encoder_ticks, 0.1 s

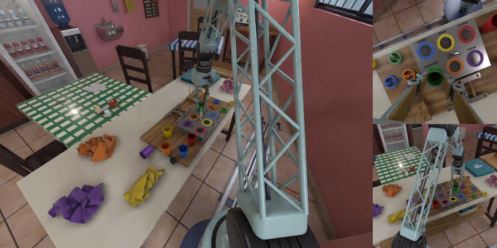R joints 16 38 103 0 40 -20, 763 -215 110, -1 0 -100, -6 100 0, 48. Torso joints 67. Base. Head -22 44. Camera 56 179 700, 66 -27 -70, -38 -93 0
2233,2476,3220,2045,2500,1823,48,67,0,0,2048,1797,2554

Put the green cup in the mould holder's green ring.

2233,2484,3227,2045,2481,1823,38,67,0,0,2048,1798,2554
